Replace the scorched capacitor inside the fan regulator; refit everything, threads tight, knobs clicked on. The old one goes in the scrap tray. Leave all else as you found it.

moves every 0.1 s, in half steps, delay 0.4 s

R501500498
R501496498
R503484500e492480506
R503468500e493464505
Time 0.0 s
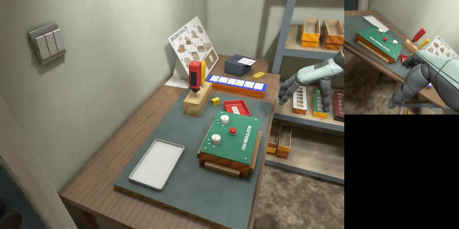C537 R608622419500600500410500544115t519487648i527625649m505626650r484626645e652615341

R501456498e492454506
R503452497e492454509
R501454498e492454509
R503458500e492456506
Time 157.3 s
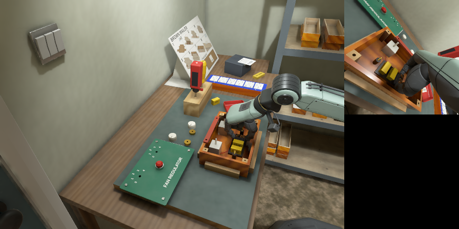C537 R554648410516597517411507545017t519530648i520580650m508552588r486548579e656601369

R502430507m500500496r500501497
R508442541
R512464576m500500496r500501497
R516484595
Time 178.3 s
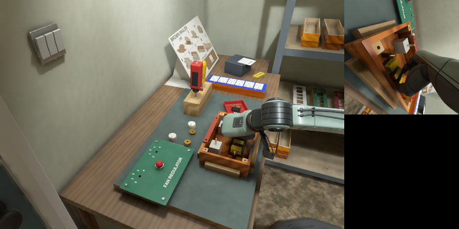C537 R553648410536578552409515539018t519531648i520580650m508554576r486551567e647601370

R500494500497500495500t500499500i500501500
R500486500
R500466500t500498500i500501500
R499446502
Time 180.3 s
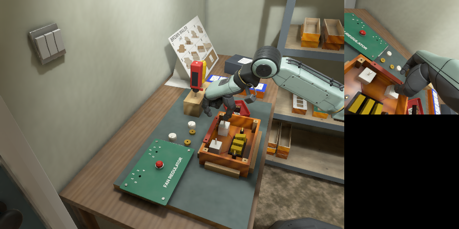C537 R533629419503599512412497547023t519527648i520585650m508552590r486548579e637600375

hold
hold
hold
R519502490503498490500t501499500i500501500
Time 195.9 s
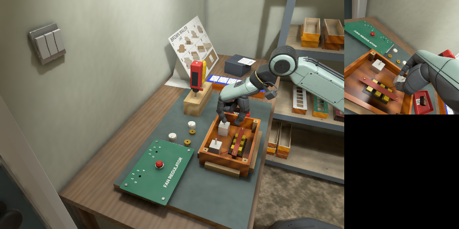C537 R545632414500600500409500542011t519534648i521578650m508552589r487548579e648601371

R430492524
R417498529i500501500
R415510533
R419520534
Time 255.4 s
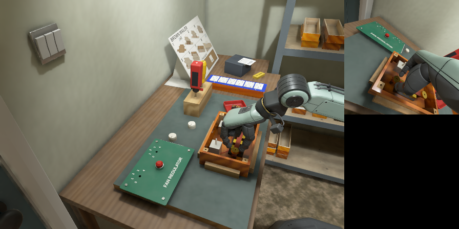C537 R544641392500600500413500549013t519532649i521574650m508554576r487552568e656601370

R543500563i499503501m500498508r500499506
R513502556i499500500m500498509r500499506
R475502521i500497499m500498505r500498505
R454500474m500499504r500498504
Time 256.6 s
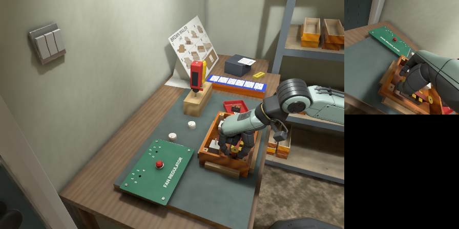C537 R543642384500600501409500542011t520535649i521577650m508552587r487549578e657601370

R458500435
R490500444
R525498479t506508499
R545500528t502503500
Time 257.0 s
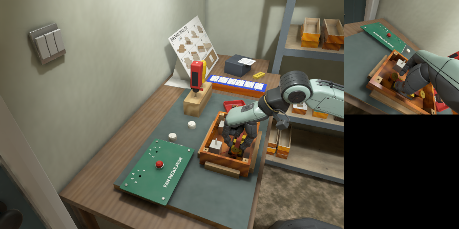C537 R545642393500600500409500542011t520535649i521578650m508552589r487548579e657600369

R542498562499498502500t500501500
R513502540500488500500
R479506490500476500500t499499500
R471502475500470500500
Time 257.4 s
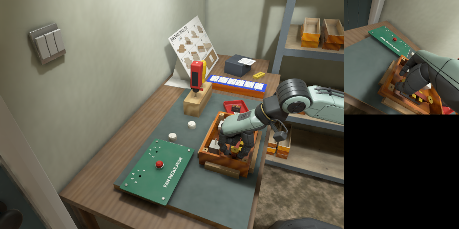C537 R543642384500600501409500542012t520534649i521577650m508552589r487548579e657601370

R486500488501470498500
R497498500500470500500
R502500501499470502500
R502500501500480500500
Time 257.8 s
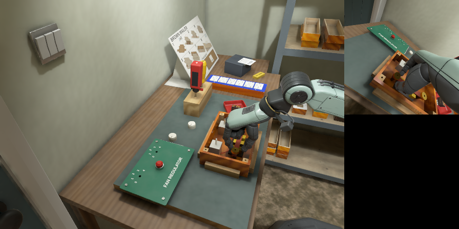C537 R545642390499600500406499533011t520535649i521578650m508552589r487548579e659600369

R500500500500492500500t500501500
hold
hold
hold
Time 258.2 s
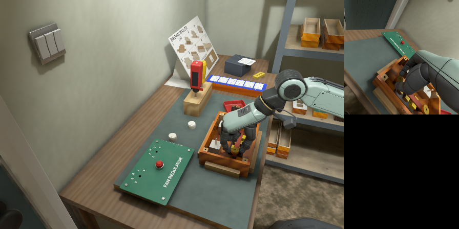C537 R544642389500600500401500510012t519534649i521577650m508552589r487548579e656601369

Ri500496500
hold
Ri500496500
Rt500502500i500499500
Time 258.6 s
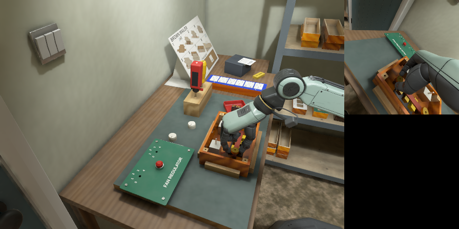C537 R544642388500600500400500506012t519534649i521577650m508552589r487548579e656601369

Rt501507499i501495499m500500499r500500499
Rt501512497i501491497m500500496r500500497
Rt501514496i502488496r500500496
Rm500500496
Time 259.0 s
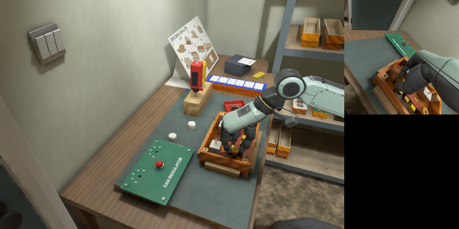C537 R544642389500600500400500506010t519534649i521575650m508552589r487548579e656601369

R500500500500512500500t501513496i502488496m500500496r500500497
R500500500500528500500m500500496r500500497
R500500500500534500500m500500496r500500497
R500498500500536500500m500500496r500501497
R500498500500536500500t504513497m500500496r500501497
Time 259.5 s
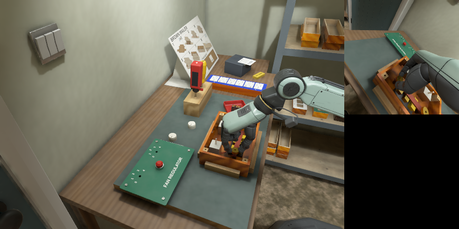C537 R544642389500600500400500508008t519536649i521573650m508552585r487548575e656601369

R502500501500536500500
R502500501500534500500t507513497m500501497r500501497
R502500501501534498500
R502500501501532498500
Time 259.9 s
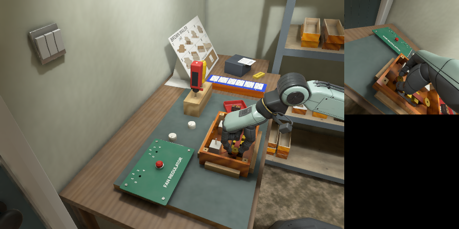C537 R544642388500600500406500534007t516537648i522573650m508553580r487549571e658600369

R500500500500528500500t508514497i501489497r500502499
R500498500500518500500
hold
R500500500
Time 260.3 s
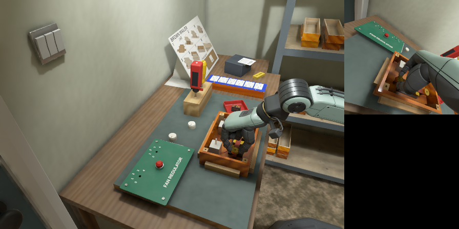C537 R544642389500600500418500557008t515536648i522573650m508554576r487550568e656601370

Rt510514497
Rt509512497i501490497
Rt503505499i500496499
Rt499500500i500501500
Rt500499500
Ri500501500
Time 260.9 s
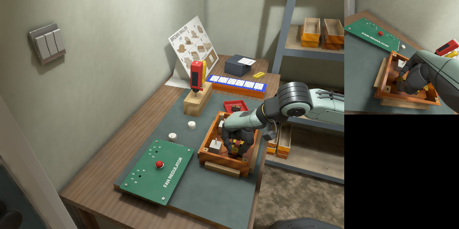C537 R544642389500600500424500565008t516536648i522573650m508554576r487552567e655601370

Rt501499500
Rt501498500i500502500
Rt502494500i499506500m500499503r500499502
Rt503495500i498507500m500499507r500498506
Rt503497500m500498509r500499506
Rt502500500i499502500m500500507r500499507
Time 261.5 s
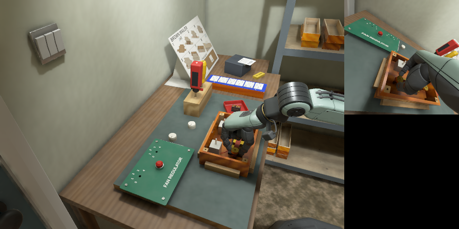C537 R544642389500600500424500565011t515534649i522576650m508554576r487552567e654601370

Rt502501500m500500506r500499506
Ri500499500m500500503r500498505
Rm500500503r500499503
R500498500m500501502
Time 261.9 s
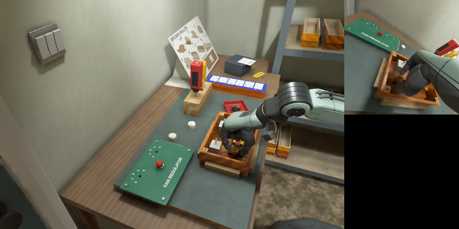C537 R544642389500600500424500565019t518529649i520582650m508552582r487550573e654601370

R500476500
R500450500
R488442498
R469448497
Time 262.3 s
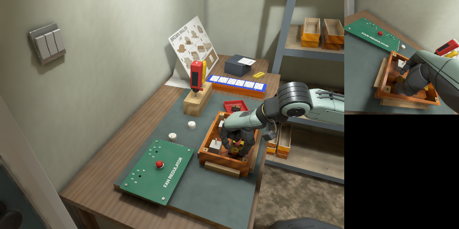C537 R544642389500600500424500565018t519530649i520583650m508552588r487548579e654601370

R436466492
R407488489
R394498489
R391500489
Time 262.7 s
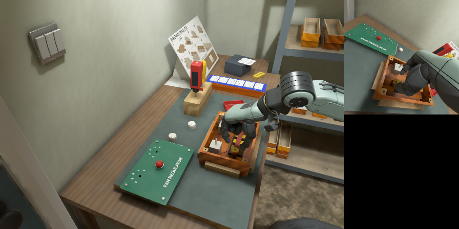C537 R543633388500600500424499565018t519530649i520582650m508552589r487548579e652601370

R391500486
R393500487
R394504489499492502500
R400512488499480502500
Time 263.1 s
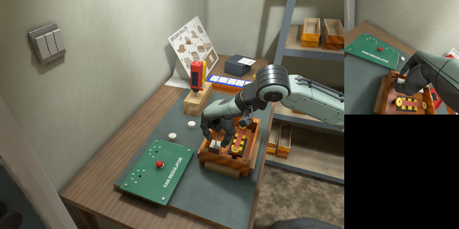C537 R525629387500600500424500565018t519530649i520582650m508552589r487548579e632599370

R413518492500472503500
R429520494500466503500
R447516494500470503500
R460514495500476503500
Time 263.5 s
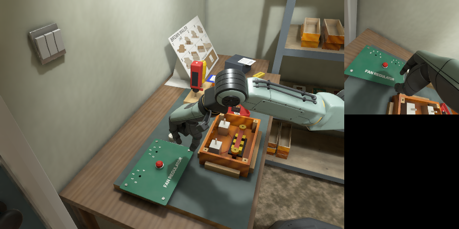C537 R500629384501600500423501563018t519530649i520582650m508552589r487548579e610592370

R479510497500486503500
R494504500
hold
R502500501499500502500
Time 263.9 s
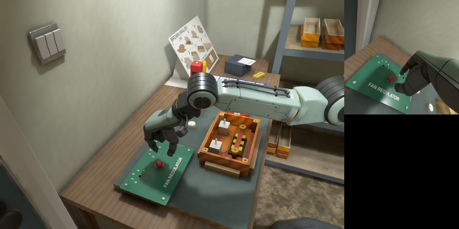C537 R484633382501600501410501545018t519530649i520582650m508552589r487548579e598586371

hold
hold
hold
hold
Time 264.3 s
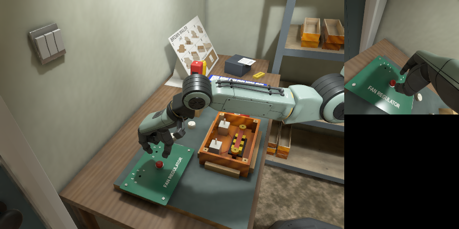C537 R481634382500600501408500539018t519530649i520582650m508552589r487548579e596585372

R501524498t500498500i500502500
R501550496
R500556497
R500544500
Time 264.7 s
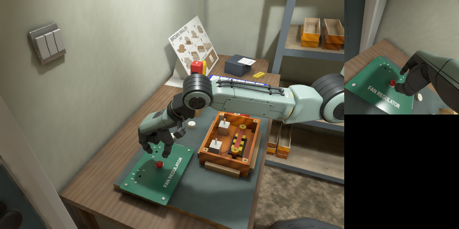C537 R481634382500600500408500539018t519530649i520582650m508552589r487548579e596585372

R502524501
hold
hold
R500500500
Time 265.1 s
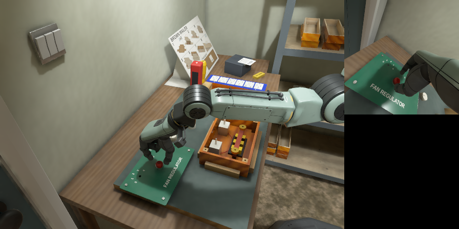C537 R481643381500600500408500539021t519528649i520584650m508553590r487548579e596586372

Rt500502500i500497500
Rt500505500i500494500
hold
Rt500504500i500494500
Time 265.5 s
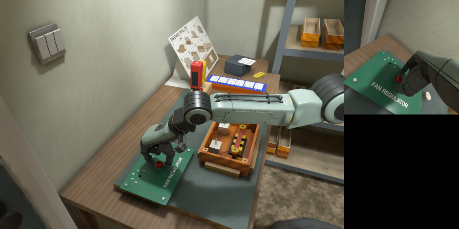C537 R481646382500600500408500539021t519528649i520584650m508553590r487548579e597586372

Rt500504500i501494500
Rt500504500i501494500
Rt500499500i501494500
Rt500504499i500495499
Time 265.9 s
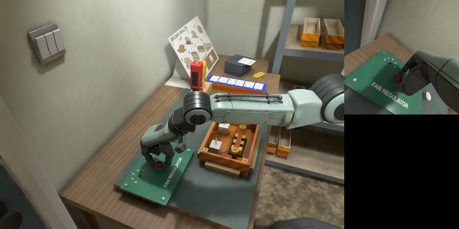C537 R481646382500600500408500539015t519532649i520579650m508553589r487548579e597586372

Rt501512497i502488496m500500497r500500497
Rt502521494i503482493m500499496r500500496
Rt502523493i503480492
Rt502523493m500500496r500500497
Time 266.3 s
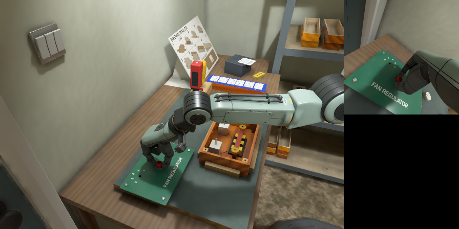C537 R481646382500600500408500539011t519534649i521574651m508553590r487548579e597586372

Rm500500496r500500497
Rm500500496r500500497
Rt503522493m500500496r500501497
Rm500500496r500501497
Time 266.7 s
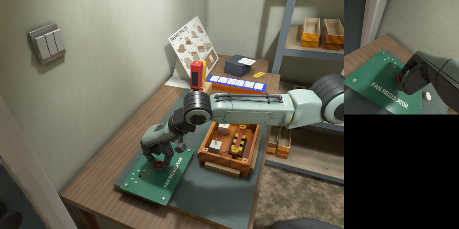C537 R481646382500600500408500539008t519535648i521572650m508552586r487548576e597586372

R500496500
R500482500m500500497r500501497
R500464500
R500438500i504479493m500501498r500501498
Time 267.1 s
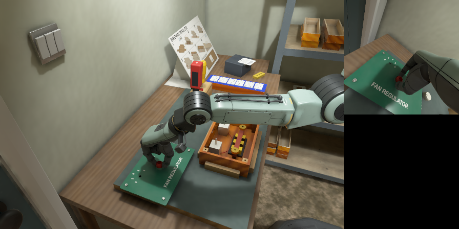C537 R481646382500600500408500539008t519535648i521572650m508552581r487549572e597586372

R506418502
R531422513
R560442528
R585472538
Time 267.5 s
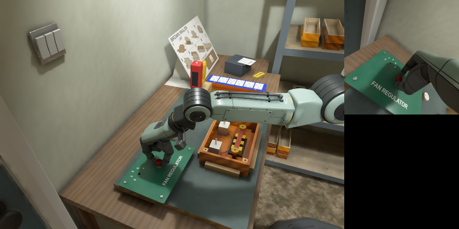C537 R481643382500600500408500539008t519536648i521572650m509552577r487550569e597586372

R599492544
R605502547
R603502545
R602502547
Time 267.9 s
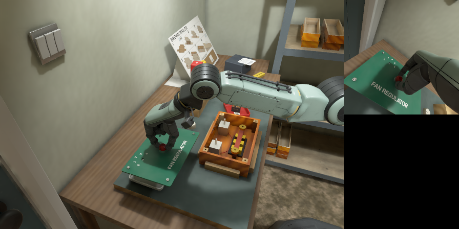C537 R485628384499600500408499539008t520536648i523573651m508553576r487551568e602589373

R602502547
R600502546
R597502543
R582502536500498497500t503521494i502479492m500501499r500501499
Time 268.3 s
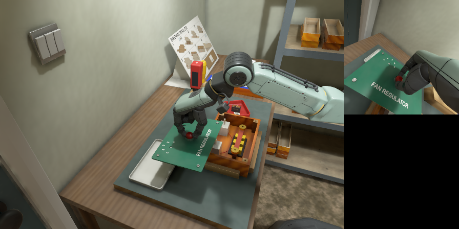C537 R510626394499600500408499539008t520536648i523573651m508553576r487551568e621596375

R560502528
R532502514
R509500505
R502500501
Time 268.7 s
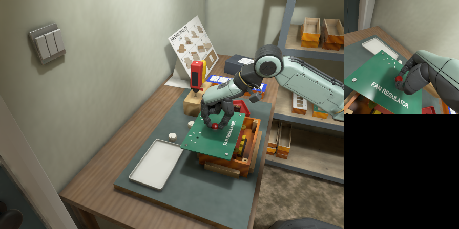C537 R532626404499600500408499539008t520536648i523573651m508553576r487551568e639600374

hold
hold
hold
hold
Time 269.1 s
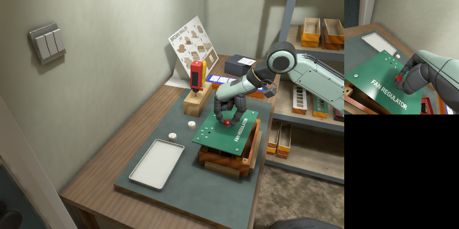C537 R540627408500600500407500538008t521536648i521573650m509554575r487552567e645601373

hold
hold
R515504495500494503500
R530510489500488506500
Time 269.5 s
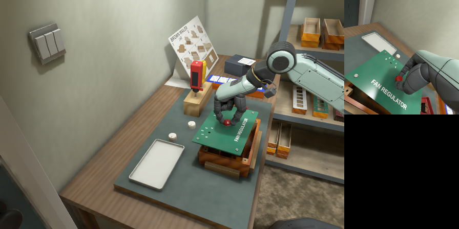C537 R540627408500600500407500538008t521536648i521573650m509554575r487552567e645601373

R527514489502490504500
R516516493500494503500
R507518498
R502516501
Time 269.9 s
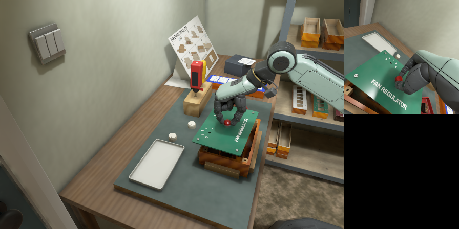C537 R541627408500600500407500536008t521536648i521573650m509554575r487552567e646601372

R500510500
hold
hold
hold
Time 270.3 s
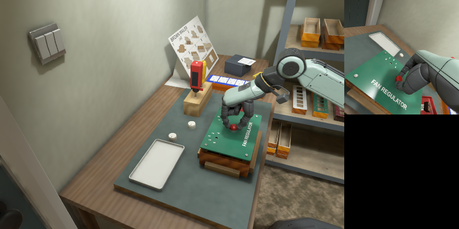C537 R545631406497600500405497531008t521536648i521573650m509554575r487552567e653601369

hold
hold
R500498500
hold
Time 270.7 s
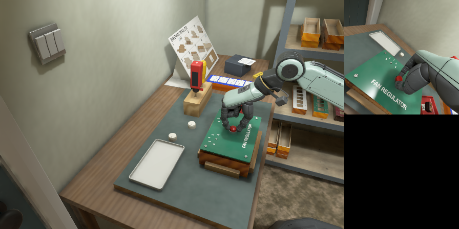C537 R545633406497600500405497531008t521536648i521573650m509554575r487552567e653601369

R500502500
R500504500t501521494i504478492
R500504500
R500504500
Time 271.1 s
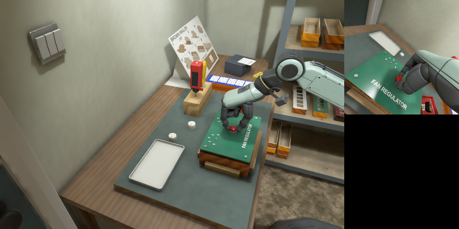C537 R545633406497600500405497531008t521536648i521573650m509554575r487552567e653601369

R500504500
R500504500
hold
hold
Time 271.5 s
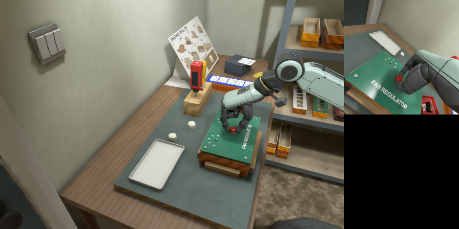C537 R545634406497600500405497531008t521536649i522573650m509554575r487552567e653601369

hold
hold
hold
hold
